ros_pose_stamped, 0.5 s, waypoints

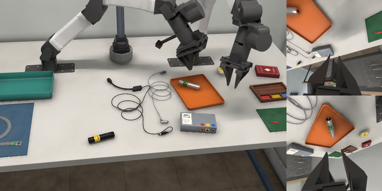R 252 235 114, 26 54 -80, -85 53 8, 40. L 407 339 128, 29 -25 -92, 67 74 1, 24. Camera 1312 -139 819, -78 15 -61, 15 99 4
right_pose: {position: {x: 0.2524, y: 0.2351, z: 0.1138}, orientation: {x: -0.449, y: 0.836, z: 0.185, w: 0.254}}
right_gripper: {position: 0.0397}
left_pose: {position: {x: 0.4068, y: 0.3387, z: 0.1275}, orientation: {x: 0.356, y: 0.913, z: -0.066, w: 0.186}}
left_gripper: {position: 0.0237}

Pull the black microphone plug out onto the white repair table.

finished: true
